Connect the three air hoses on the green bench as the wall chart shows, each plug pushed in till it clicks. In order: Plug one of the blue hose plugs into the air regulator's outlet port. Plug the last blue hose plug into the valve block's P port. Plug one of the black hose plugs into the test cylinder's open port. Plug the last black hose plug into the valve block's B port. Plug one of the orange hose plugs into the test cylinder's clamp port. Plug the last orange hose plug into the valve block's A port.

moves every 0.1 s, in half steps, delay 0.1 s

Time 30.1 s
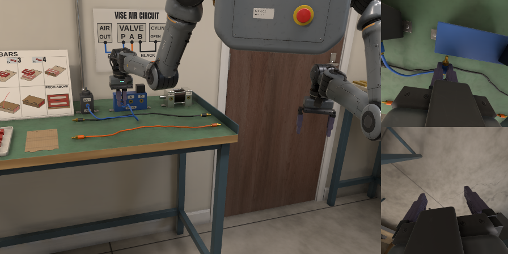C521 R614619558500600500599500483094e625574469 L425625642498600506594500535013e476571563

hold
hold
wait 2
L500500500
L499500504
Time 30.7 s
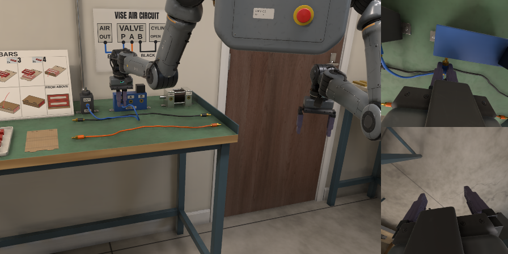C521 R614619558500600500599500483094e625574469 L425626642498600506594500534013e476571563

L497500509
L495498509
L495500509
L495500509
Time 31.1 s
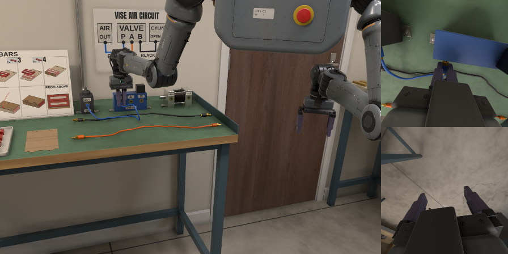C521 R614619558500600500599500483094e625574469 L425626644498600506594500534013e475570564

L496500511
L496500511
L496500511
L496500513
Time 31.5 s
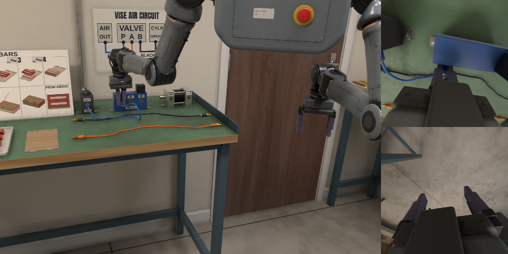C521 R614619558500600500599500483094e625574469 L424626645498600506594500534013e474568566

L494500513
L495500515502498502500
L493500518
L491500520502500502500
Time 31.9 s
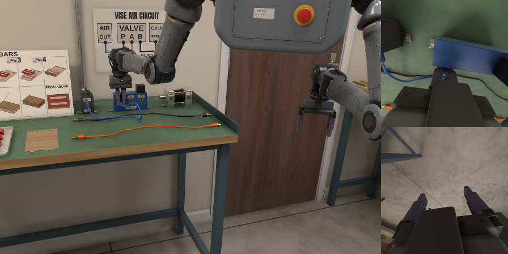C521 R614619558500600500599500483094e625574469 L424626647498600505594500535013e473567568

L491500520
hold
hold
hold
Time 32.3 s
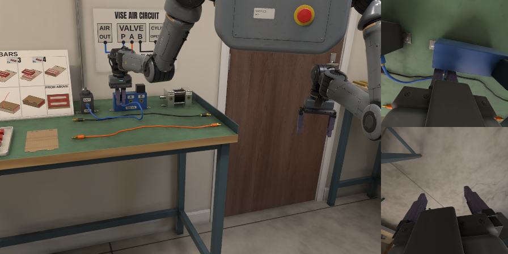C521 R614619558500600500599500483094e625574469 L423626648498600505594500535013e472566569

L496500511
L497500507
L498500502
L500500498
hold
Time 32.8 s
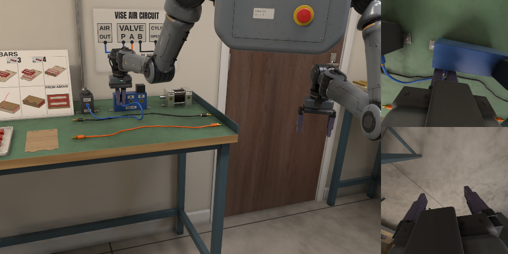C521 R614619558500600500599500483094e625574469 L423626648498600506594500535013e473567568

hold
hold
L502498498500500500517
hold
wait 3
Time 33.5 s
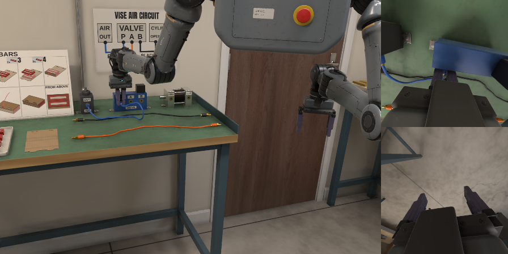C521 R614619558500600500599500483094e625574469 L423626647498600506594500535018e473567568

hold
L500490500500502500500
L504472497502506500500
L521460492502514502500
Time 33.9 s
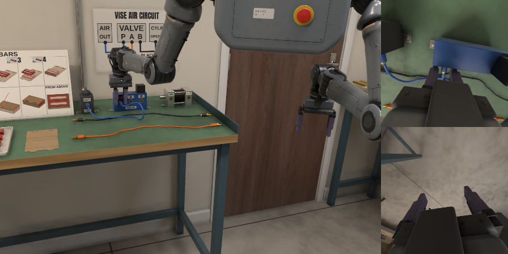C521 R614619558500600500599500483094e625574469 L424624647498600506594500534030e473567567

L546454486502526502500
L574460485504538499500
L598474489506548499500
L610488493504554499500
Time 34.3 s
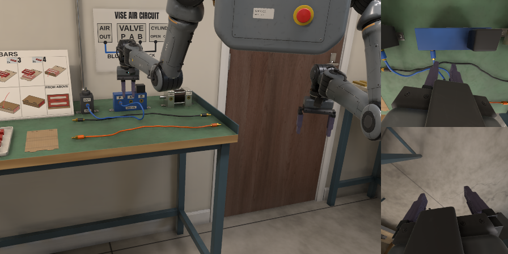C521 R614619558500600500599500483094e625574469 L436615644499599510599500511030e480572562

L615496496504554499500
L616500500504554499500
L615506498502552498500
L614508500500554498500
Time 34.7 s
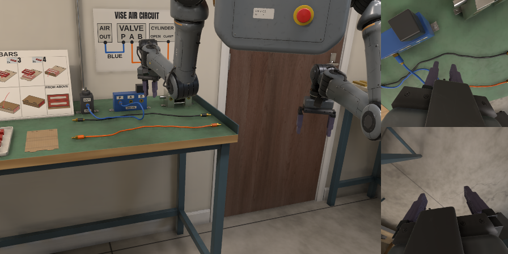C521 R614619558500600500599500483094e625574469 L461614644504599513596500471030e494577557

L614510502500554500500
L612514502498552500500
L612516500496552501500
L610518501496554503500
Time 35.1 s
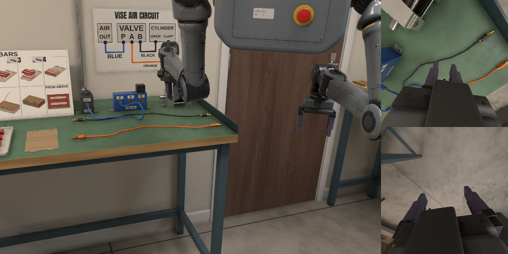C521 R614619558500600500599500483094e625574469 L486616644508599509576500435030e504578554

L610522501496554503500
L600526501496550503500
L586526501498546502500
L565524501498536502500
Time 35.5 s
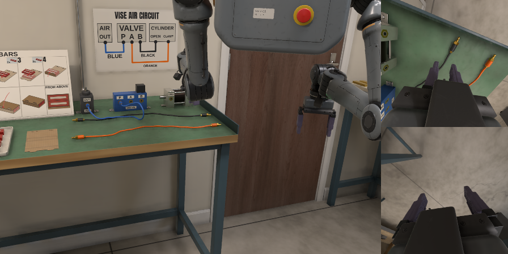C521 R614619558500600500599500483094e625574469 L509622644508600503545500411030e508577554

L545520500498524502500
L524514500500514500500
L508506501
L500502500500502500500
